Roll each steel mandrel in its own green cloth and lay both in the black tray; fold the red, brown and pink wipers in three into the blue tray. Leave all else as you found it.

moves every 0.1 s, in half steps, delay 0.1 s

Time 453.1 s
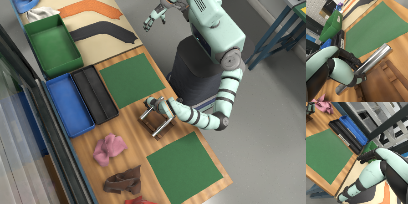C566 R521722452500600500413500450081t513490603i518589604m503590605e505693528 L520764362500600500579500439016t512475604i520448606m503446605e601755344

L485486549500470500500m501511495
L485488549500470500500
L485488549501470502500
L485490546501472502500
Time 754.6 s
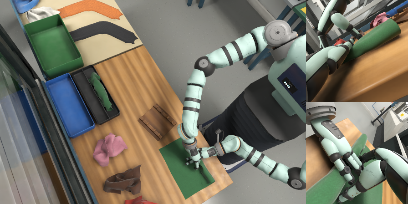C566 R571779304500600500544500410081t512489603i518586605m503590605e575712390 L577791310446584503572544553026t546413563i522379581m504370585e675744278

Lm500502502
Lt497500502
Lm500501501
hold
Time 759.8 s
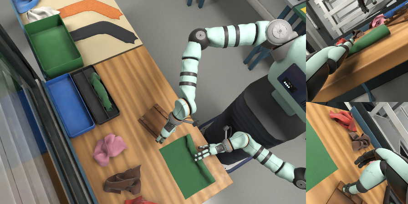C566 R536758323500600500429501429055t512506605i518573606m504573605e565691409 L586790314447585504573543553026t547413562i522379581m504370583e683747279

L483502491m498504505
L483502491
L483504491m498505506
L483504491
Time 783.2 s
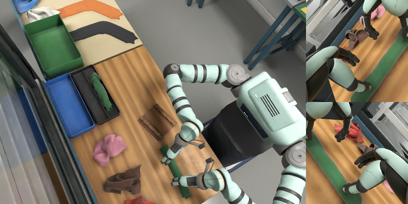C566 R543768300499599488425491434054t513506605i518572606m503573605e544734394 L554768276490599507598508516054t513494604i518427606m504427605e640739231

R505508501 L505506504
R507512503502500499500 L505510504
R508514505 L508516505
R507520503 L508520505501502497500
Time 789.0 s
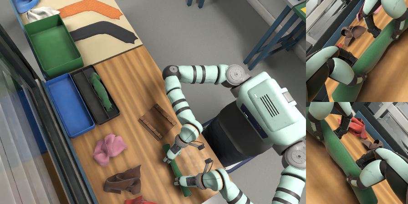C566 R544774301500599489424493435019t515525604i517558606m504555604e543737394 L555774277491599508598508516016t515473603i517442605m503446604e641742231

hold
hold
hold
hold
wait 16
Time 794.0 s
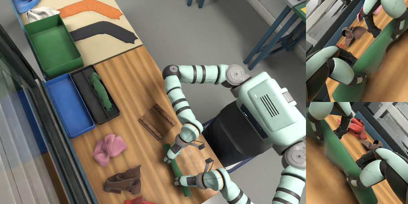C566 R545773301500599488424492435019t515525604i517558606m504555604e543736394 L556773277491599507598508516016t515473603i517442605m503446604e641741231

R501468502 L504470502501498502500
R503466501500498500500 L504466502499498503500
R503464501 L504464502
R503462501498498501500 L504462502
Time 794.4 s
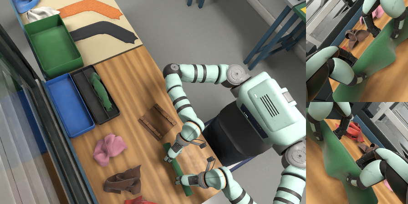C566 R544767301499599488425492434019t515525604i517558606m504555604e544733394 L556767277490599507598509517016t515473603i517442605m503446604e640738231

R503462501 L502462503
R503464501498498501500 L502462503498498501500
R503466501 L504468502
R504470502501498502500 L504472502
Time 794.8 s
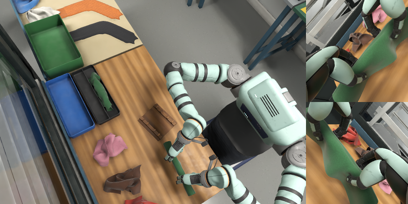C566 R544760301499599487426491434019t515525604i517558606m504555604e544730394 L556760278489599506598509518016t515473603i517442605m503446604e640734232

R504476502501498502500 L504478502501500502500
R503482501 L501482502
L501488502t500482493
hold
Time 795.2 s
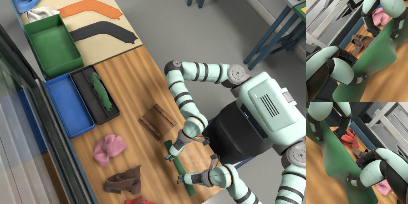C566 R544756301498599488426490433019t515525604i517558606m504555604e544727394 L556756278489599506598510518016t515473603i517442605m503446604e640732232

hold
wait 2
B501496500
B503488500
B505479500
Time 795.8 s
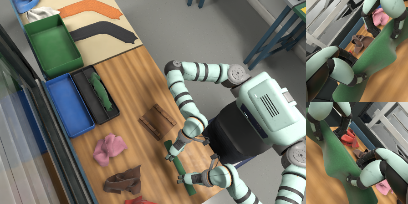C566 R544756301498599488426490433019t515525604i517558606m504555604e544727395 L556756278489599507598510518016t515473603i517442605m503446604e639732232

B507471500
B509464500
B510457500
B512451499
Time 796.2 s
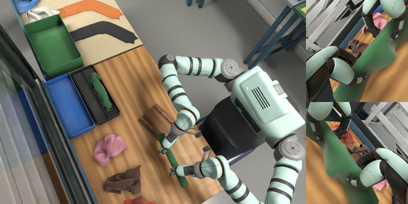C566 R535756310498599488426490433019t515525604i517558606m504555604e535727404 L547756287489599506598510518016t515473603i517442605m503446604e631732242

B514445499
B515440500
B515436500
B516434499
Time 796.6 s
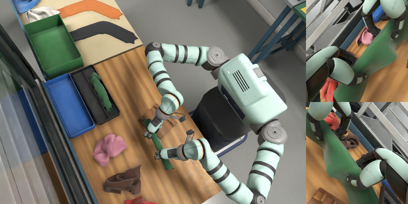C566 R519756328498599488426490433019t515525604i517558606m504555604e519727421 L530756304489599507598510518016t515473603i517442605m503446604e614732259

B516433499
B516433500
B516433500
B516435500
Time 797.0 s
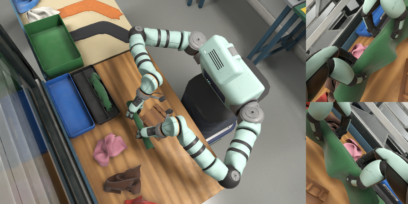C566 R498756350498599488426490433019t515525604i517558606m504555604e498727443 L509756327489599506598510518016t515473603i517442605m503446604e593732281

B515438500
B514442499
B513448499
B512453500
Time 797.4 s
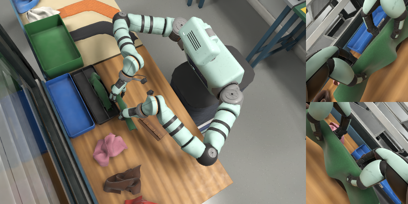C566 R478757371498599488426490434019t515525604i517558606m504555604e478727464 L489757347489599506598510518016t515473603i517442605m503446604e574732301

B510459500
B508467500
B506475500
B504483500
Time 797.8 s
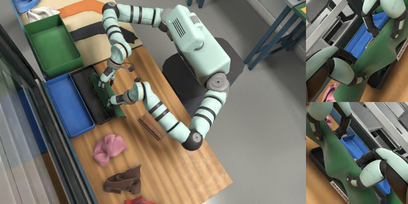C566 R464757385498599487426490434019t515525604i517558606m504555604e465727477 L476756361489599506598510518016t515473603i517442605m503446604e561732315

B502491500
hold
hold
hold
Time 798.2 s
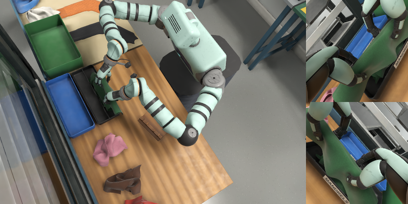C566 R461756388498599488426490434019t515525604i517558606m504555604e462727481 L473756365489599506598510518016t515473603i517442605m503446604e557732318

hold
hold
hold
hold
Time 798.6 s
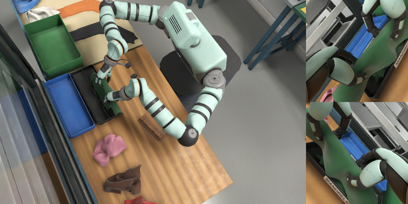C566 R462756388498599488426490434019t515525604i517558606m504555604e462727481 L473756364489599506598510518016t515473603i517442605m503446604e557732318

hold
R501494502
R497494502 L498494504
R492494502 L490494503498498501500
R484494505499498503500 L484494505
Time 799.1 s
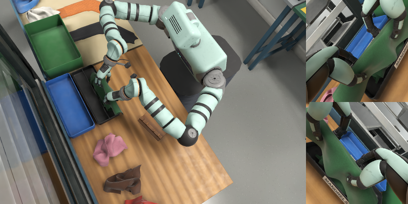C566 R461756388498599488426490434019t515525604i517558606m504555604e462727481 L472756364489599506598510518016t515473603i517442605m503446604e557732319

R478494506498496504500 L481494507499498503500
R473494505498496504500 L475494508498498504500
R468494505498496504500 L472494507498498504500
R466494506 L469494507498498504500
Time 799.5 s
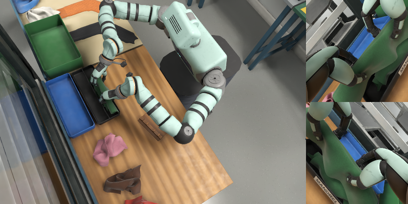C566 R455756389496599487428488432019t515525604i517558606m504555604e462729483 L467756365487599505597512520016t515473603i517442605m503446604e553732321

R468494505498496504500 L469494507498498504500
R468494505498496504500 L470494508498496504500
R468494505498496504500 L470496508498496504500
R466496506498496504500 L469496507499498505500
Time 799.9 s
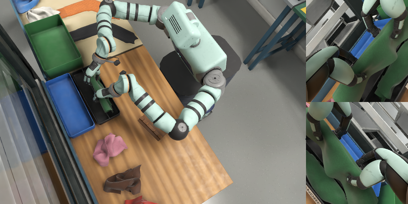C566 R447756389495599485429486431019t515525604i517558606m504555604e461731485 L460756367485599503597514522016t515473603i517442605m503446604e547732325

R462498506498496504500 L466498506499498505500
R461500505498496504500 L465502507498496504500
R464504505499496503500 L467504508498496504500
R473506505499496503500 L474506506
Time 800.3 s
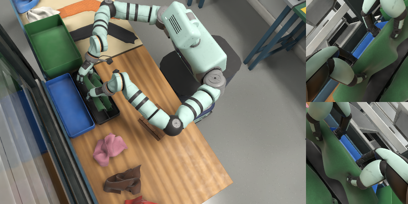C566 R438757390493598484432483429019t515525604i517558606m504555604e461734487 L451757368483598502596516524016t515473603i517442605m503446604e542733330

R480508502 L481508504499498503500
R489512502498498501500 L490514503
R496518500 L497518502
R500524500 L498522501
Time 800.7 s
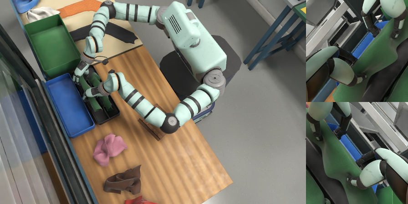C566 R433761391493598483433482428019t515525604i517558606m504555604e461736488 L447761369482598501595517526016t515473603i517442605m503446604e539735333

R503524501 L500526500
R503518501 L503520501
R503512501 L503512501
R503504501 L503504501
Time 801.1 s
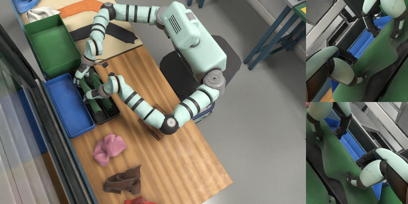C566 R433766391493598483433482428019t515525604i517558606m504555604e461740489 L446766369481598501595518526016t515473603i517442605m503446604e539739333

hold
hold
hold
hold
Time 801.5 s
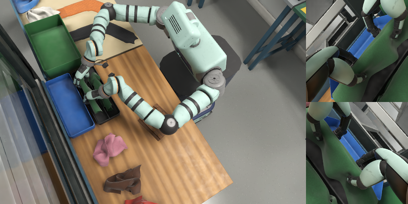C566 R433767391493598483433482428019t515525604i517558606m504554604e461740489 L446767369481598501595518526016t515473603i517442605m503446604e539740333

R505494501
hold
hold
hold
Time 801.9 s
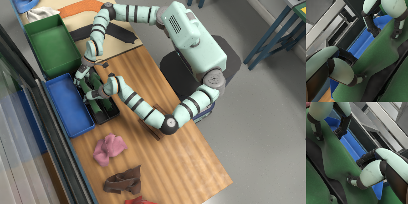C566 R433767391493598483433482428019t515525604i517558606m504554604e461740489 L446767369481598501595518526016t515473603i517442605m503446604e539740333

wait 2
L505496501
R504498500 L505498501
R504502500 L504502500
R504504500 L504504500498502501500
R507504500 L505504501
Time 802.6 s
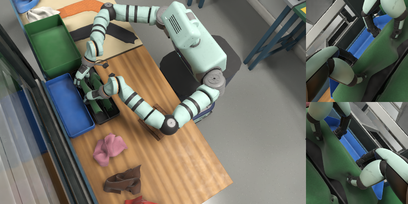C566 R433768391493598483433482428019t515525604i517558606m504554604e461741489 L447768369481598501595518526016t515473603i517442605m503446604e539740332

R507504500501498502500 L505504501
R505504501 L507506503
R507504503499500503500 L507506503
R508504502 L507506503
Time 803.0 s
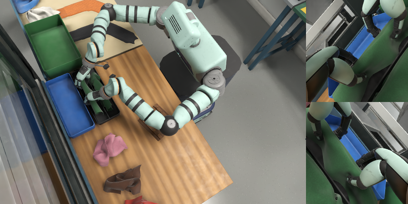C566 R434770391492598483434482427019t515525604i517558606m504554604e461742489 L447770369481598500595518525016t515473603i517442605m503446604e539742332

R508506502 L508506505499500503500
R508506502499498503500 L508504505
R508504502 L507504503499502503500
R507504503498500501500 L507506503
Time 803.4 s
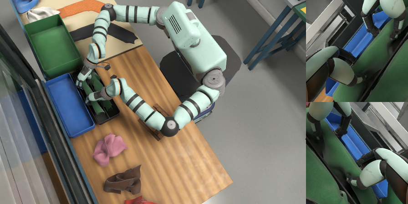C566 R435773392490598483434481428019t515525604i517558606m504554604e461743490 L448773369480598500595519525016t515473603i517442605m503446604e540743331

R507504503498500501500 L507506503498500501500
R507504503 L507504503498500501500
R505500501499498503500 L507500503
R504498500 L505498501
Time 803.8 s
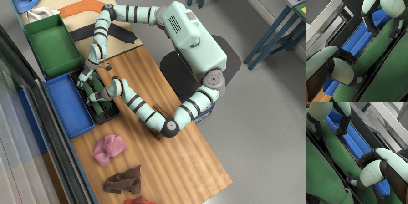C566 R435775392490598482434479428019t515525604i517558606m504554604e461745491 L449775370479598499595521525016t515473603i517442605m503446604e540745331

R504496500
R504496500500500500500 L503496501
hold
R503494501
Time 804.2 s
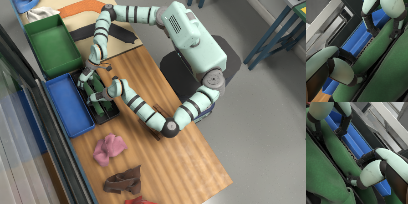C566 R435775392489598481434479428018t515525604i517558606m504554604e461745491 L449775370479598499595521525016t515473603i517442605m503446604e541745331

hold
R503496501t500518494i500485496m500496499 L503496501498500501500t500483494
Rt499511497i500490497m500498500 L500496500t499491498i501508499m500501500
R502494499t498500500i500497499m500502501 Lt498502500i501502500m500497501
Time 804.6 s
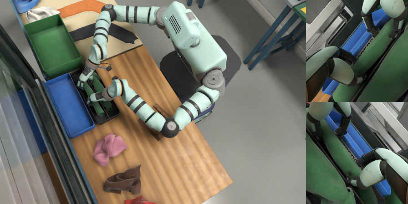C566 R435775392489598481434479428019t515525604i517558606m504554604e461745491 L449775370479598499595521525016t515473603i517442605m503446604e541745331

R501494497t497496501i500500499m500504501 L500494500t498506501i501500501m500496501
R500494500t497494501i500501500m500505501 L500492500t498507500i500498500m500494500
R500492500t498495500i500501500 L502492499t498505500m500496500
Rt498496500 L502492499t498504500
